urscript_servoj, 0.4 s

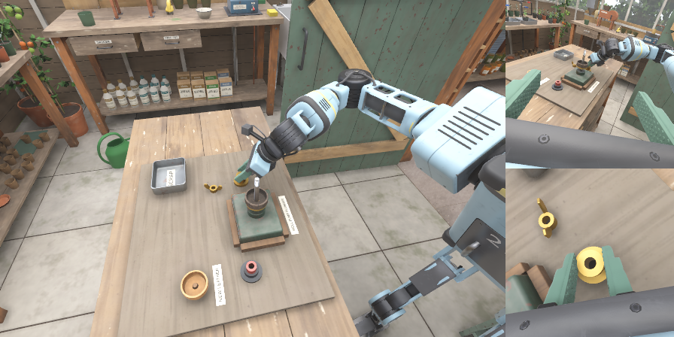R joints -13 85 38 117 -130 71 69, 475 -562 46, 49 -36 -79, -61 -79 -2, 30. L joints 68 29 -7 131 -81 69 -12, 413 92 293, 15 -99 -7, -99 -15 0, 110. Torso joints 379. Base. Camera 677 -73 604, -31 -63 -71, -90 44 1
servoj([-0.2295, 1.4888, 0.6581, 2.0446, -2.2627, 1.2305, 1.2082]) # right
rq_move(186) # right
servoj([1.1840, 0.5041, -0.1172, 2.2889, -1.4223, 1.1965, -0.2013]) # left
rq_move(0) # left
set_torso([0.379])
set_base([0.000, 0.000, 0.0000])

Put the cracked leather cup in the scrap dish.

servoj([-0.2248, 1.4839, 0.6626, 2.0493, -2.2599, 1.2389, 1.2035]) # right
rq_move(148) # right
